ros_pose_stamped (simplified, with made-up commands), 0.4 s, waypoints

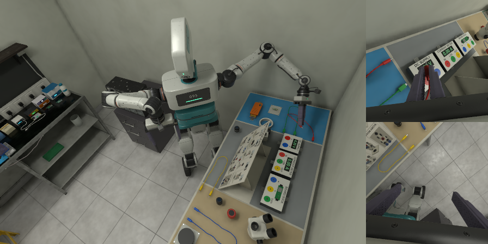R 394 -197 378, 0 0 -100, 0 -100 0, 128. L 341 607 158, 65 -25 -72, 29 -79 54, 11. Base. Camera 1062 -59 1229, -67 -3 -74, 15 97 -18
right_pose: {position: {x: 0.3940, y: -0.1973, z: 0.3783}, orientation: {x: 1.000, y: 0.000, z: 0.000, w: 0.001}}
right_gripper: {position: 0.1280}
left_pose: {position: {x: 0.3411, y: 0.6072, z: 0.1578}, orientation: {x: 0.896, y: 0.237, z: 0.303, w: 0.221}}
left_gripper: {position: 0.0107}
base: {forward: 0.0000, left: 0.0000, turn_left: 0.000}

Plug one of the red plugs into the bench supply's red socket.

right_pose: {position: {x: 0.3939, y: -0.1974, z: 0.3783}, orientation: {x: 1.000, y: 0.000, z: 0.000, w: 0.000}}
left_pose: {position: {x: 0.3478, y: 0.5425, z: 0.2071}, orientation: {x: 0.744, y: 0.547, z: 0.209, w: 0.322}}
left_gripper: {position: 0.0000}
